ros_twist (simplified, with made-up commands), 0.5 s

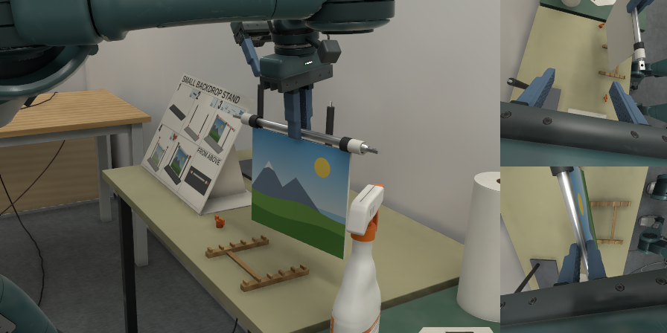R 479 -80 240, 11 1 -99, -97 -21 -11, 12. L 576 142 299, 0 -66 -75, -100 1 -1, 80. Base. Camera -23 -804 465, 47 82 -31, 87 -49 2

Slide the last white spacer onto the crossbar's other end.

right_twist: {linear: {x: 0.075, y: 0.003, z: 0.012}, angular: {x: 0.05, y: -0.11, z: -0.30}}
right_gripper: {position: 0.000}
left_twist: {linear: {x: 0.004, y: 0.000, z: 0.001}, angular: {x: 0.01, y: 0.01, z: 0.00}}
left_gripper: {position: 0.080}
cmd_vel: {linear: {x: 0.000, y: 0.000}, angular: {z: 0.000}}
